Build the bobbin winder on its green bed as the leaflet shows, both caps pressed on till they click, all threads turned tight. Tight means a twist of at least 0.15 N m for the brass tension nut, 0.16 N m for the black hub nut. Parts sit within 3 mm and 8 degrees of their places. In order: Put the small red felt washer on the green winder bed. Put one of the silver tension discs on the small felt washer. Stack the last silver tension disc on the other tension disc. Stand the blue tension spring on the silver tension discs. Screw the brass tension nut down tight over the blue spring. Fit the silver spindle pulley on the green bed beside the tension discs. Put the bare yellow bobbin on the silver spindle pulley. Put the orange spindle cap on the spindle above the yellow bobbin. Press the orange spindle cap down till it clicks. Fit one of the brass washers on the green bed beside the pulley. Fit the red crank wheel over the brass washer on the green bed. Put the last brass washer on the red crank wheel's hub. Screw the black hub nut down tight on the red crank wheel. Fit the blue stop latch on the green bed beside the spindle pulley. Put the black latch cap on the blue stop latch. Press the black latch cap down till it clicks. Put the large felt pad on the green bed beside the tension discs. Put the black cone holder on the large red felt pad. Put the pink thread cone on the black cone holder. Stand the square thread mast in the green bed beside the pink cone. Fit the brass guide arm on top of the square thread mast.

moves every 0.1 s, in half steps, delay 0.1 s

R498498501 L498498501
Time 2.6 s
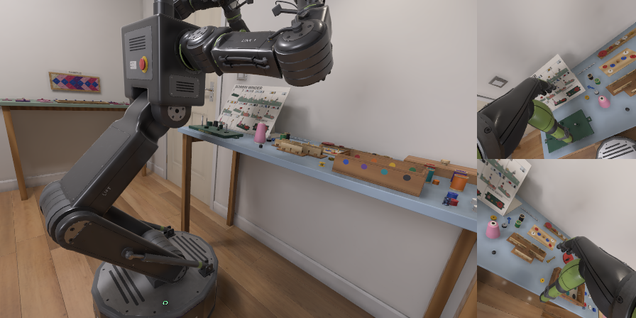C516 R550478435499600500570501572096t515488623i521606624m504606625r487607622l472604602e525476360 L500458505499600500430500428096t515512623i521394624m504394625r487393622l472396602e424407538

Rm500498500
Ri498500500m500481499r500489501l500498501
Ri496500500m500456485r500458494l502476507
Ri495500500m502446462r502437467l506446496
Rm502461457r503451448l507440468
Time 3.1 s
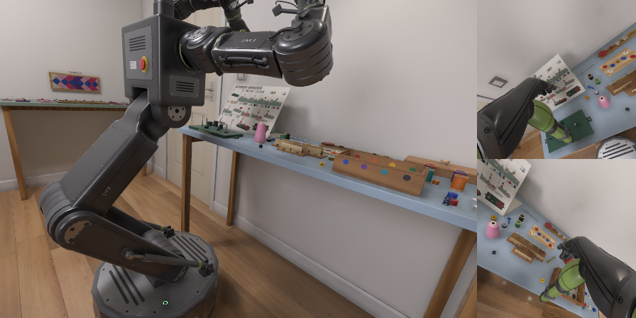C516 R550478435499600500570501572085t515488623i518605624m504570616r487575619l473587608e525476360 L500458505499600501430500428096t515512623i521394624m504394625r487393622l472396602e424407538

Ri498500500m502484471r502479458l505464455
Rl501490466
Rm500499494
Rm500500495r500500498l500502495
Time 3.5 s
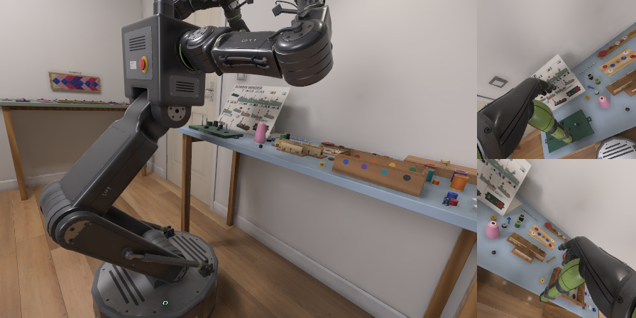C516 R550478435499600500570501571072t515488623i515605624m506544579r490539570l478538564e525476360 L500458505499600501430500428096t515512623i521394624m504394625r487393622l472396602e424407538

R498494501r500500498l500501497 L497494502
R498482501r500500498l501500498e499484498 L497482502e502484499
R497464502r500500498e499468498 L498466501e502466499
R497452502e500458500 L498454501e503456498
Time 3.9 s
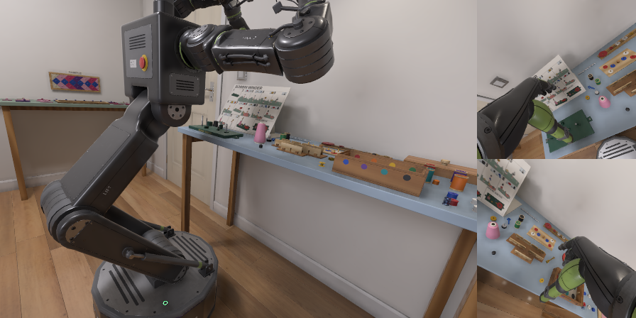C516 R550475435499600500570501571072t515488623i515606624m506544574r490539568l479539560e525475360 L500456505499600501430500428096t515512623i521394624m504394625r487393622l472396602e424406538

R498446501e504454502 L498446501e502454496
R498448501r500501499e501454502 L498448501e500456497
R498456501e499460498 L497456500e502458499
R498460501e499462498 L497460500e502460499
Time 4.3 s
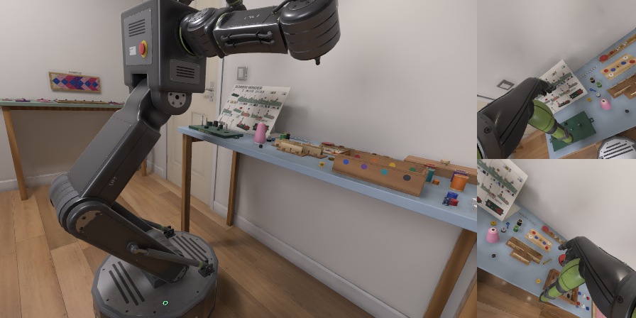C516 R550464435499600500570501571072t515488623i515606624m506544574r490540567l479539560e526465360 L500445505499600501430500428096t515512623i521394624m504394625r487393622l472396602e424396537

R497460502e499462498 L498462501e502460499
R496458501e499462498 L498460501e502460499
R497460500e496464498 L497462502e502460499
R498472501e494470495 L496472501e503462500
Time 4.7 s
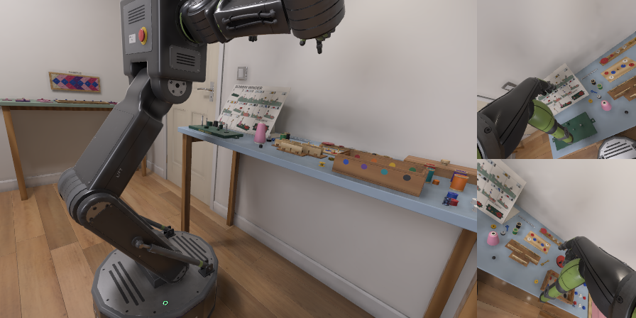C516 R550456435499600500570501572072t515488623i515606624m506544574r490540567l479539560e526456360 L500437505499600501430500428096t515512623i521394624m504394625r487393622l472396602e424387537

R497488502e494486495
R497496500
hold
hold
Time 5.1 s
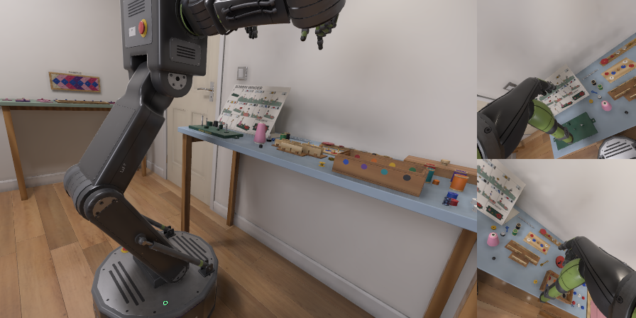C516 R551453435499600500570501571072t515488623i515606624m506544574r490540567l479539560e525452359 L500434505499600500430500428096t515512623i521394624m504394625r487393622l472396602e424382538

hold
hold
R498498501
R503500500501500502500
R508502501504502502500
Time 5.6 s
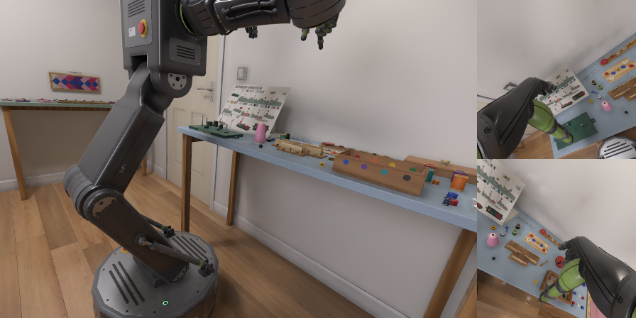C516 R551453435499600500570501572072t515488623i515606624m506544574r490540567l479539560e525452360 L500434505499600500430500428096t515512623i521394624m504394625r487393622l472396602e424382538

R517504503506502501500
R524506502507502503500e500514503
R530510503508504504500e503518508
R535514504509504506500e501520504 L498498501
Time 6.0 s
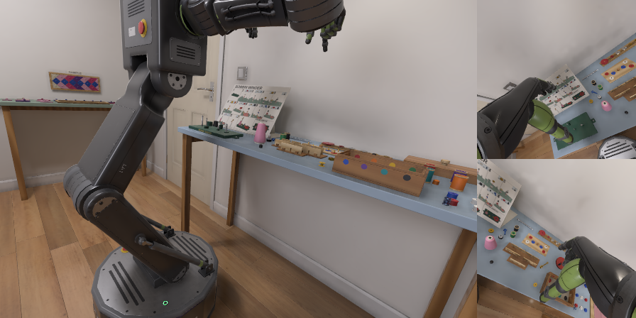C516 R555455435497600503571500571072t515488623i515606624m506544574r490540567l479539560e525453359 L500434505499600501430500428096t515512623i521394624m504394625r487393622l472396602e424382538

R541520505509504506500e500522503
R545524504511504505500e498524504
R551530505511504505500e500528507
R554540506511506505500e503530510
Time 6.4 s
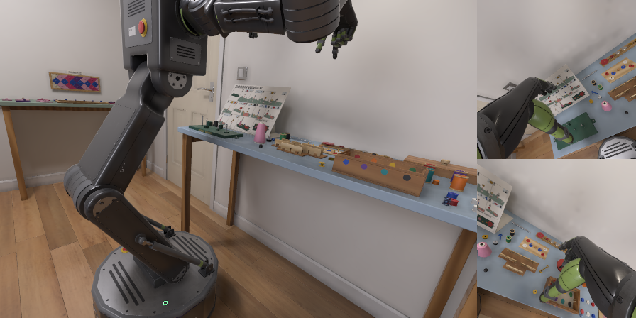C516 R565460437492599512573498568072t515488623i515606624m506544574r490540567l479539560e525458361 L500434505499600501430500428096t515512623i521394624m504394625r487393622l472396602e424382538

R555548507509506506500e504532512
R556552509508506504500e506532515
R555558512508504504500e506534518
R553566516505504504500e507534520
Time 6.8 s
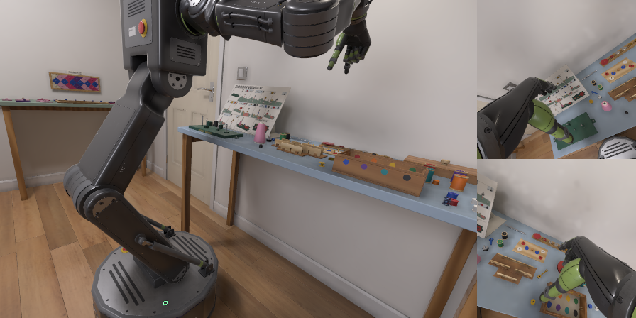C516 R578471439488597519576497565072t515488623i515606624m506544574r490540567l479539560e526464363 L500434505499600501430500428096t515512623i521394624m504394625r487393622l472396602e424382538

R548570519e509532523
R545574522501502502500e510532525
R542574524e512530526
R538574525499500498500e510530527
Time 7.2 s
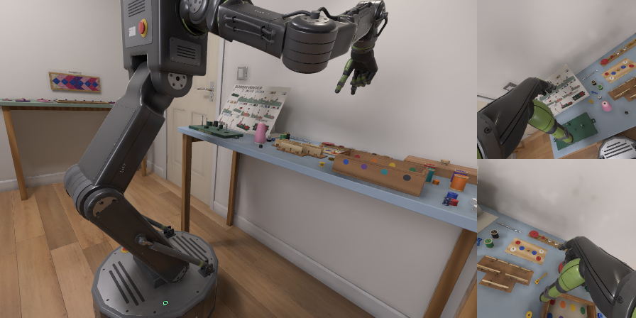C516 R589488444485597521577498564072t515488623i515606624m506544574r490540567l479539560e529470368 L500434505499600501430500428096t515512623i521394624m504394625r487393622l472396602e424382538

R532572527498498497500e511526529
R527568527495496496500
R522564526494496495500
R518558524494496495500
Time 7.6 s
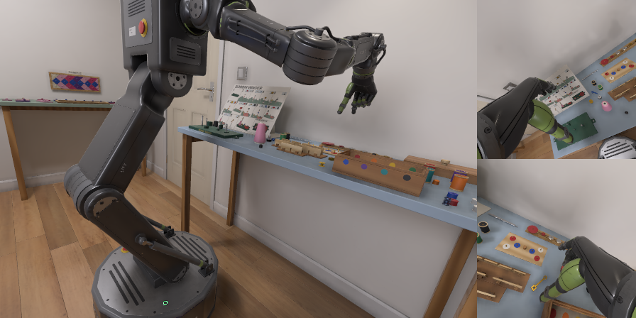C516 R597504450485597518575499566072t515488623i515606624m506544574r490540567l479539560e532475375 L500434505499600501430500428096t515512623i521394624m504394625r487393622l472396602e424382538

R514552522494496495500e512512523
R511542519494496495500e511504519
R509534516494496495500e510504517
R508528514495496496500e507504517
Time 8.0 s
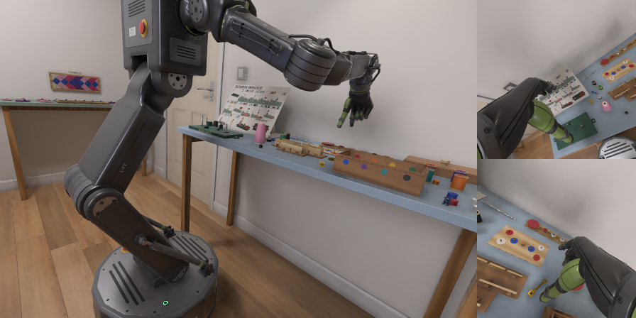C516 R600515455488598512573500568072t515488623i515606624m506544574r490540567l479539560e534478380 L500434505499600501430500428096t515512623i521394624m504394625r487393622l472396602e424382538

R503520510496498498500e507504513
R502510506498498497500e503502508
R500504503
hold
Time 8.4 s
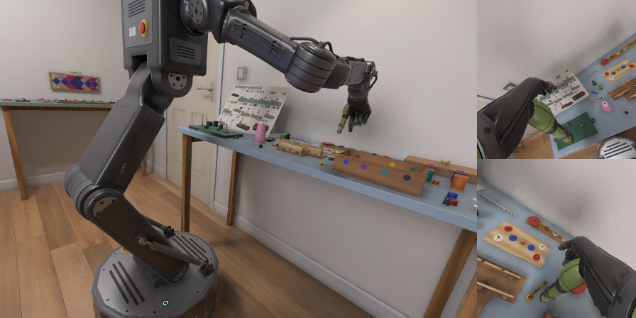C516 R602520457489599510571501570072t515488623i515606624m506544574r490540567l479539560e535478383 L500434505499600500430500428096t515512623i521394624m504394625r487393622l472396602e424382538

hold
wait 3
R496496501
R494494499
R494494499
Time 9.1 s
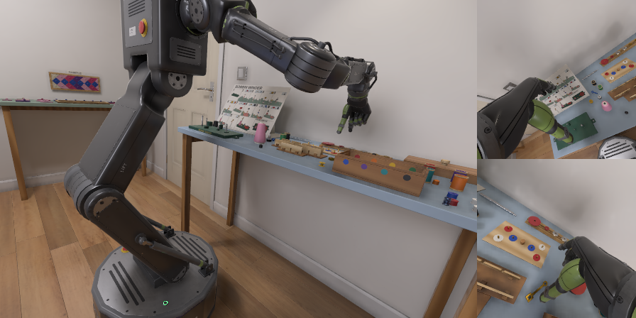C516 R601520457489599510571501570072t515488623i515606624m506544574r490540567l479539560e535478383 L500434505499600500430500428096t515512623i521394624m504394625r487393622l472396602e424382538

hold
hold
hold
B501495507
B505484521
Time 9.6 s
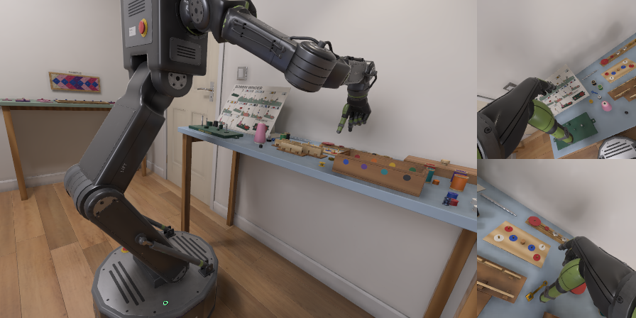C516 R601519457490599510571501570072t515488623i515606624m506544574r490540567l479539560e535478382 L500434505499600500430500428096t515512623i521394624m504394625r487393622l472396602e424382538

B510472538
B513463551
B514458558
B514459557
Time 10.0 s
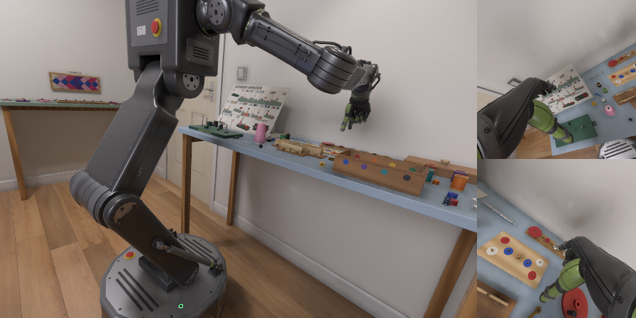C516 R611519473489599508562500578072t515488623i515606624m506544574r490540567l479539560e552478389 L505434508499600500440500420096t515512623i521394624m504394625r487393622l472396602e426382532

B512465548
B508476533
B504489515
hold
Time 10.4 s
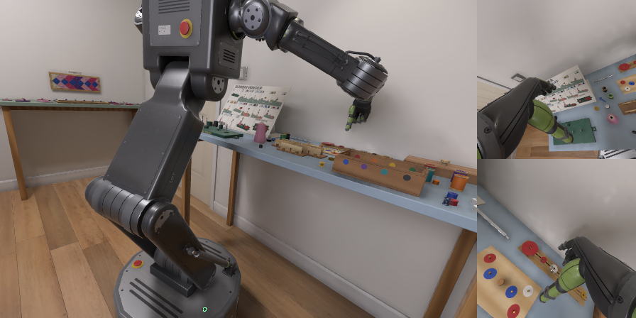C516 R621520490487599507551501586072t515488623i515606624m506544574r490540567l479539560e574478401 L512434512499600500450500413096t515512623i521394624m504394625r487393622l472396602e428382525

hold
hold
hold
hold
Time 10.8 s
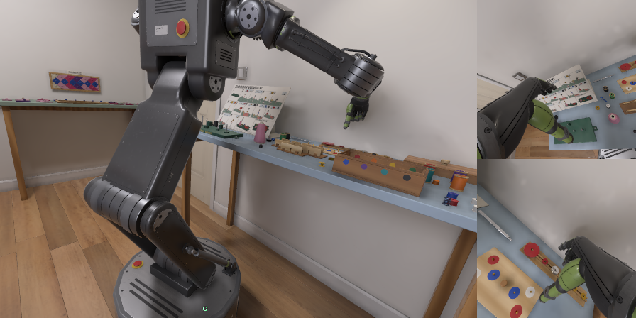C516 R619519490488599507552501586072t515488623i515606624m506544574r490540567l479539560e575478401 L509434512500600500450500413096t515512623i521394624m504394625r487393622l472396602e428382524

hold
hold
hold
hold
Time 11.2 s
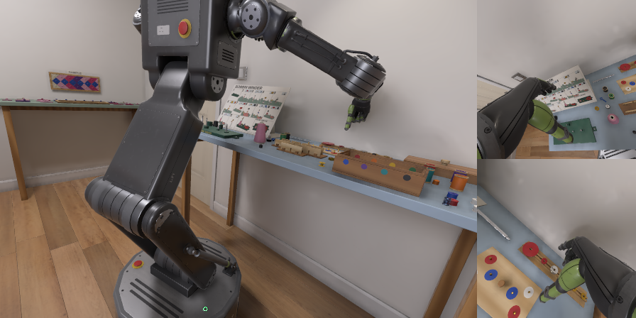C516 R620520490487599507552501586072t515488623i515606624m506544574r490540567l479539560e575478402 L511434512499600500450500413096t515512623i521394624m504394625r487393622l472396602e429382524

R497484500t500504501i500496501
R501478504t500512502i500489502
R506492523t500512501i500486501
R511520542t500512500i500487500
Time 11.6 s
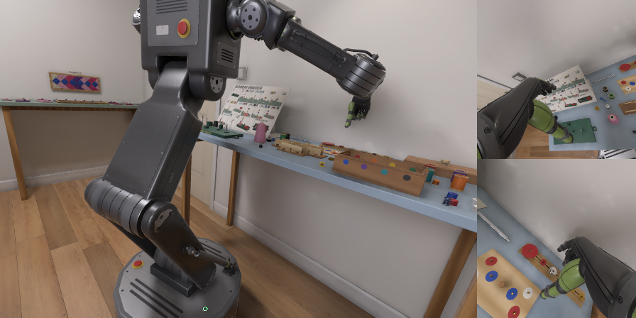C516 R620517490488599507552501586064t515493624i515600625m506544574r490540567l479539560e575478402 L510434512499600500450500413096t515512623i521394624m504394625r487393622l472396602e428382524

R510546545t500510500i500489500
R507562537502500499500t500511500i500488500
R505564524t500512500i500488500
R503556510t500510500i500488500
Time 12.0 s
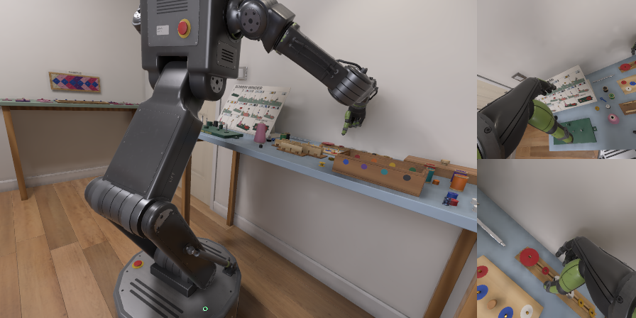C516 R623528500487599507551500586037t515510625i515581626m506544574r490540567l479539560e575483413 L511434512499600500450500413096t515512623i521394624m504394625r487393622l472396602e428382524

R498544501t500509500i500495500
R497530500t500509500i500495500
R497516500t500502499i500494499r500500499
R497506500t501513497i502481496m500500498r500500497l500501498
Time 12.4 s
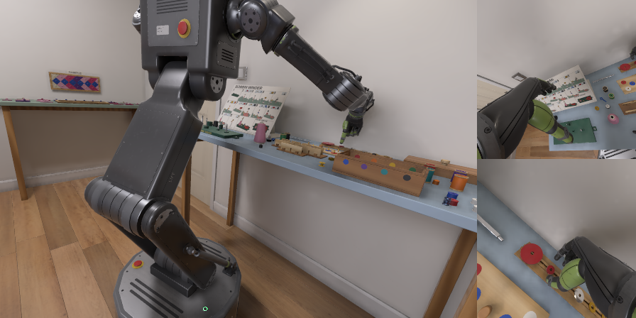C516 R624537501487599508552500586023t515520625i516573626m506544574r490540567l479539560e573488416 L511434512499600500450500413096t515512623i521394624m504394625r487393622l472396602e428382524

Rt500504499i500496499m501500500r500500499l500501500
Rt501514497i501490497m500500498r500501498l500500498
Rt499496501i498509502m500500501r500500501l500500501
hold
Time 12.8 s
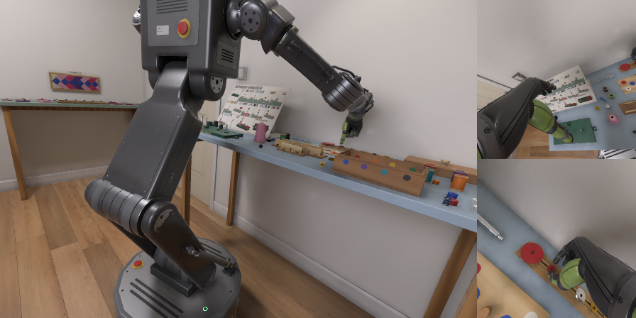C516 R624538501487599508552500586005t516532622i517559623m506544573r490540564l479539558e572488416 L510434512499600500450500413096t515512623i521394624m504394625r487393622l472396602e428382524

Rt499492502
hold
R497498500
R499504498
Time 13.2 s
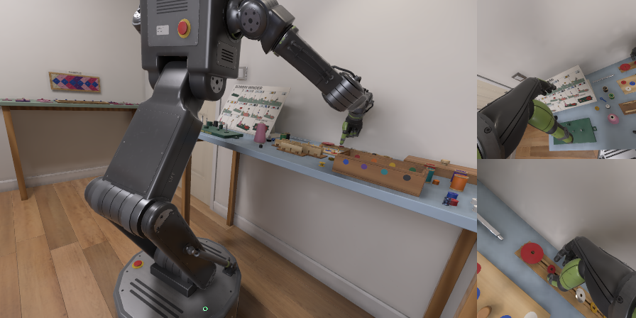C516 R624538501487599508552500586017t515524624i515569625m506544574r490540566l479539559e572488416 L511434512499600500450500413096t515512623i521394624m504394625r487393622l472396602e428382524

R499512498
R499514498
R497514500
R497510500
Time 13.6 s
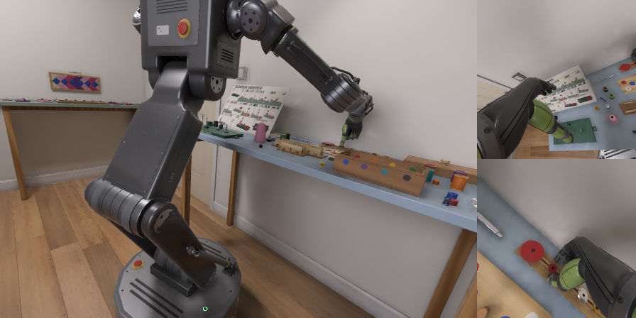C516 R624541501487599508552500586018t515524624i515569625m506544574r490540566l479539559e572489417 L511434512499600500450500413096t515512623i521394624m504394625r487393622l472396602e428382524

hold
R499498498
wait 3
Rt500506500i500495500
hold
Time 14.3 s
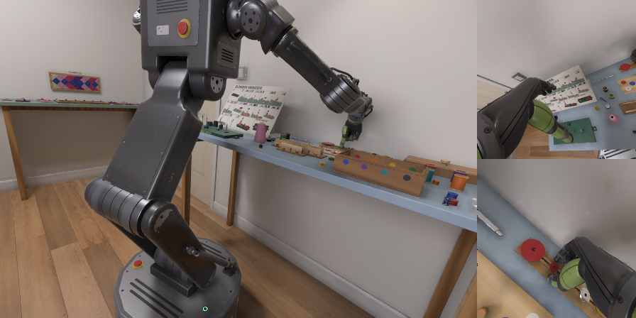C516 R624542501487599508552500586018t515524624i515569625m506544574r490540566l479539559e571489417 L511434512499600500450500413096t515512623i521394624m504394625r487393622l472396602e428382524

Rt500506500i500495500
Rt500505500i500495500
Rt500504500i500495500
Rt500501499i500498499
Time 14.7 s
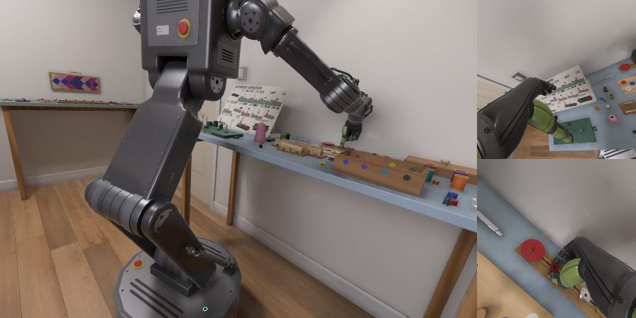C516 R624542501487599508552500586009t515530625i515564626m506544574r490540566l479539559e571489417 L511434512499600500450500413096t515512623i521394624m504394625r487393622l472396602e428382524

Rt501504498i501495498m500500498r500501498l500500498
R496498498m500500497r500500497
Rt501506499i501495499m500500497r500500497l501500497
Rt500506499m500500497r500500497
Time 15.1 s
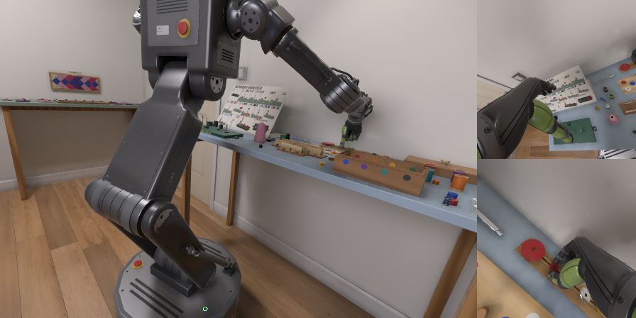C516 R624543501487599508552500586008t515530624i516562625m506544572r490540563l478540558e571489417 L511434512499600500450500413096t515512623i521394624m504394625r487393622l472396602e428382524

Rm500500497l500500498
Rm500500497r500501498l500501498
hold
R497488500
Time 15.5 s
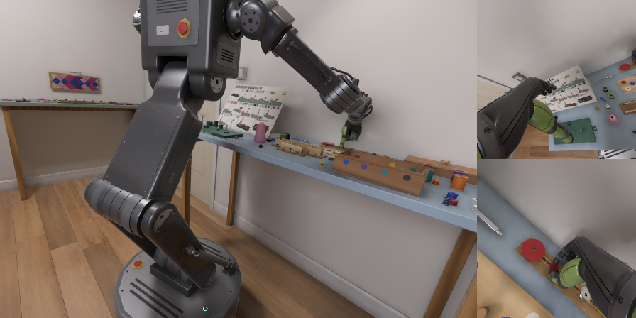C516 R624542501487599508552500586007t515531624i516562625m507544568r490541561l479540555e571489417 L510434512499600500450500413096t515512623i521394624m504394625r487393622l472396602e428382524

R497474500500498500500
R485458503500496500500
R463448510500490500500
R433450517500484500500
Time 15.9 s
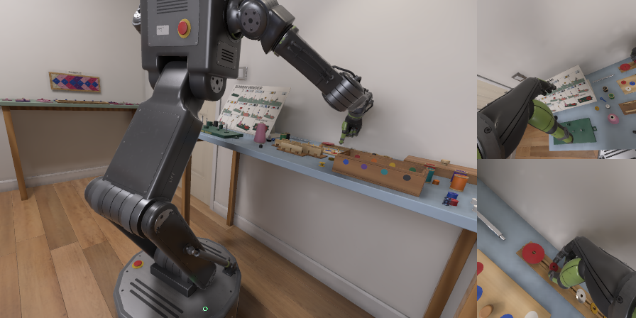C516 R622536501487599507550500587007t515531624i516562625m507544568r490541560l479541555e572488416 L511434512499600500450500413096t515512623i521394624m504394625r487393622l472396602e428382524

R406460524500480500500
R385474529500476500500
R376484533500474500500
R371488534501472502500
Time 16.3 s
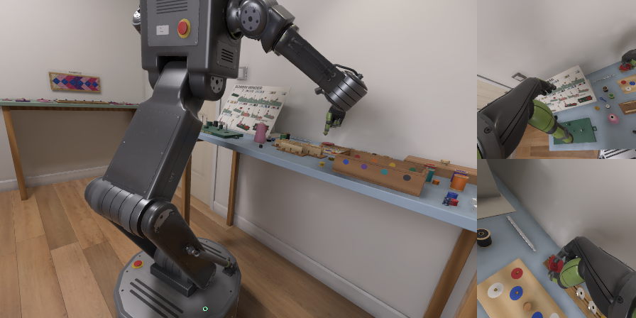C516 R601529506487599505535499594007t515531624i516562625m507544568r490541560l479541555e572488411 L510434512499600500450500413096t515512623i521394624m504394625r487393622l472396602e428382524

R371492534500470503500
R371492534498470501500
R371490534500470500500
R371490534501468502500
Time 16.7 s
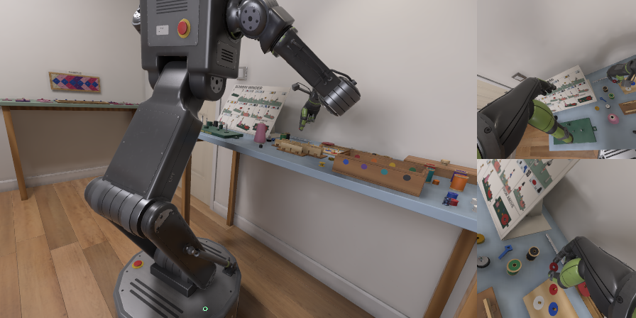C516 R573527513486599502513500599007t515531624i516562625m507544568r490541560l479541555e570491414 L511434512499600500450500413096t515512623i521394624m504394625r487393622l472396602e429382524

R371492534500468503500
R374492534500468500500
R373492533500468500500
R373490533500468500500
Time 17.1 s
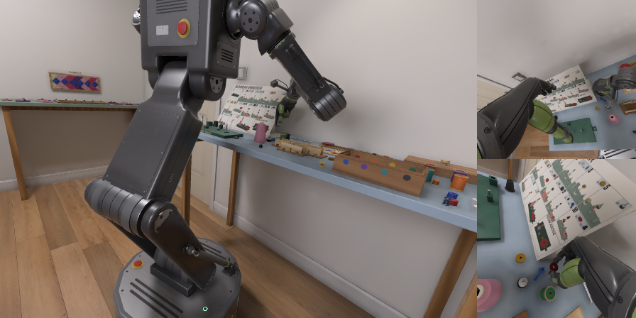C516 R545526520486599499489500599007t515531624i516562625m507544568r490541560l479541555e566497423 L510434512499600500450500413096t515512623i521394624m504394625r487393622l472396602e429382524

R371490534501468502500
R371492534501468502500
R373492533500468500500
R373490533500470500500
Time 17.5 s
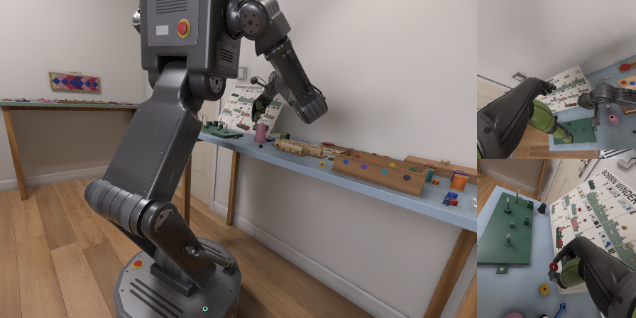C516 R517525527486599495465499594007t515531624i516562625m507544568r490541560l479541555e559502438 L510434512499600500450500413096t515512623i521394624m504394625r487393622l472396602e429382524

R373490533500470500500
R370492532500472500500t501505499m500500499
R373492533500472500500
R379492531500474500500
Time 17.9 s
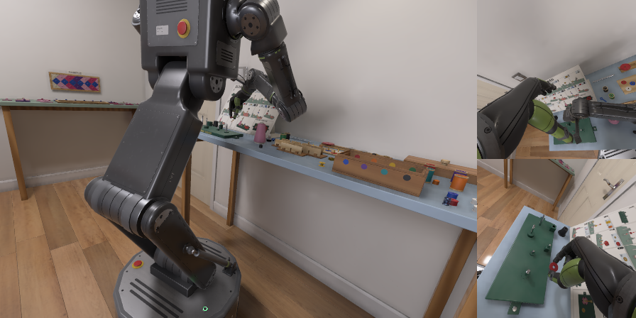C516 R490523534488599492445500584007t515531624i516562625m507544567r490541560l479541555e547503456 L510434512499600500450500413096t515512623i521394624m504394625r487393622l472396602e429382524

R387494528500478500500
R402498524501482502500
R420502519501484502500
R441506513501488502500e477480534
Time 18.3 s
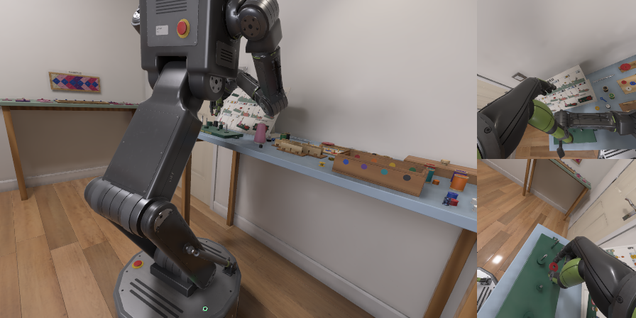C516 R466522540489599490432500573007t515531624i516562625m507544567r490541560l479541555e533501471 L510434512499600500450500413096t515512623i521394624m504394625r487393622l472396602e429382524

R461512508501492502500e499476526
R481514504e508482514
R494508499e510488507
R502502499e510492503
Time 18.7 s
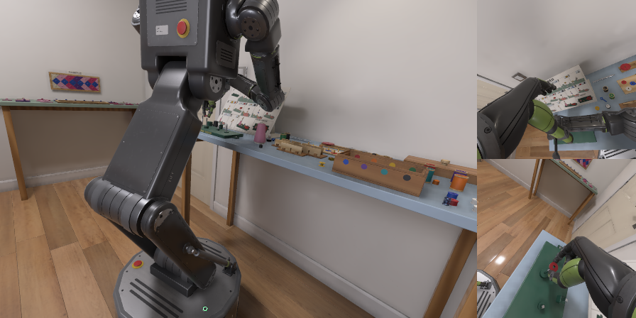C516 R459525542489599489428500570007t515531624i516562625m507544567r490541560l479541555e530497477 L510434512499600500450500413096t515512623i521394624m504394625r487393622l472396602e429382524

hold
hold
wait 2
R500498497
R502500496
